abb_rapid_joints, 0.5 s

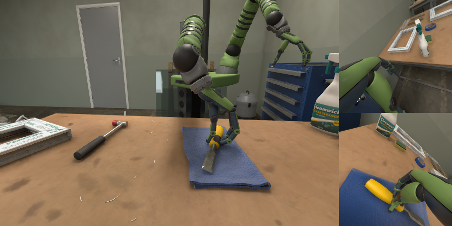R joints 32 61 -30 44 51 59 -105, 685 -699 30, 1 -14 -99, 81 58 -7, 22, tips 16 27 148, 22 63 144, 7 63 144. L joints -44 35 -12 107 -63 32 82, 596 -44 229, 0 0 -100, -100 0 0, 118, tips 15 27 141, 23 -110 144, 6 -110 144. Torso joints 447. Camera 1003 -1088 261, -78 55 -29, 58 81 -2
T_ROB_R: MoveAbsJ [31.7,61.3,-29.5,44.5,50.8,58.9,-104.8], vmax, fine, tool0;
T_ROB_R: g_MoveTo 21.6;
T_ROB_R: Set_thumb [15.9,26.6,147.8];
T_ROB_R: Set_index [22.4,62.8,144.1];
T_ROB_R: Set_middle [6.7,63.5,144.5];
T_ROB_L: MoveAbsJ [-44.3,34.8,-12.2,107.3,-63.3,31.8,82.4], vmax, fine, tool0;
T_ROB_L: g_MoveTo 118.1;
T_ROB_L: Set_thumb [15.1,27.5,140.9];
T_ROB_L: Set_index [23.1,-110.2,143.8];
T_ROB_L: Set_middle [6.1,-110.3,143.7];
Set_torso [447.0];

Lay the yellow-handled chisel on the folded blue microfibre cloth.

T_ROB_R: MoveAbsJ [31.8,61.4,-29.3,44.8,51.0,58.4,-105.2], vmax, fine, tool0;
T_ROB_R: g_MoveTo 6.9;
T_ROB_R: Set_thumb [16.9,59.5,142.8];
T_ROB_R: Set_index [20.5,41.0,135.3];
T_ROB_R: Set_middle [5.4,50.2,139.2];
